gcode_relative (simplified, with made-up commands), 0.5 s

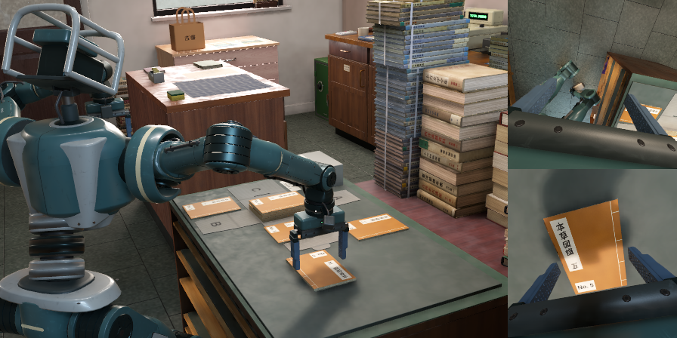R 133 -573 48, 0 1 -100, -68 74 1, 110. L 369 154 225, 0 0 -100, 67 -74 0, 110. Base. Camera -1055 -912 726, 87 36 -34, 37 -93 -5

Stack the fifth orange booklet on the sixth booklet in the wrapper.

T1 G91 G1 X2.2 Y1.1 Z-9.2
